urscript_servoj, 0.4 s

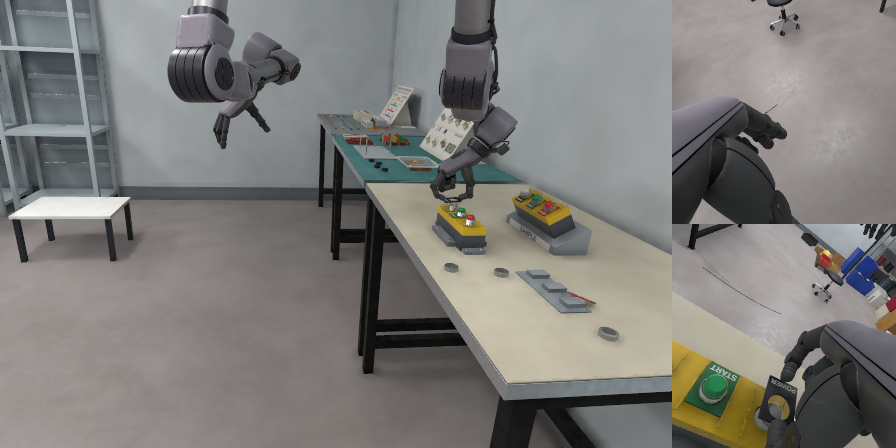R joints 17 -1 65 32 -99 -113, 408 -185 881, -3 -2 -100, -40 91 0, 22, tips 15 21 109, 23 72 110, 5 45 64, -12 42 57, -28 39 52. L joints -27 -4 126 -30 -96 123, 251 345 1023, 39 -8 -92, 49 -82 28, 96, tips 15 12 123, 26 -105 124, 5 -106 125, -16 -106 122, -40 -102 103. Torso joints 679. Base. Camera -763 -347 1211, 87 36 -34, 40 -92 4
servoj([0.3023, -0.0092, 1.1330, 0.5665, -1.7232, -1.9679]) # right
rq_move(196) # right
set_thumb([0.015, 0.021, 0.109]) # right
set_index([0.023, 0.072, 0.110]) # right
set_middle([0.005, 0.045, 0.064]) # right
set_ring([-0.012, 0.042, 0.057]) # right
set_little([-0.028, 0.039, 0.052]) # right
servoj([-0.4734, -0.0732, 2.2013, -0.5158, -1.6715, 2.1446]) # left
rq_move(0) # left
set_thumb([0.015, 0.012, 0.123]) # left
set_index([0.026, -0.105, 0.124]) # left
set_middle([0.005, -0.106, 0.125]) # left
set_ring([-0.016, -0.106, 0.122]) # left
set_little([-0.040, -0.102, 0.103]) # left
set_torso([0.679])
set_base([0.000, 0.000, 0.0000])

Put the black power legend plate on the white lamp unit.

servoj([0.3489, -0.0071, 1.0279, 0.5608, -1.7060, -1.9673]) # right
rq_move(235) # right
set_thumb([0.016, 0.025, 0.108]) # right
set_index([0.023, 0.067, 0.108]) # right
set_little([-0.027, 0.040, 0.052]) # right
set_base([0.000, 0.000, -0.0001])
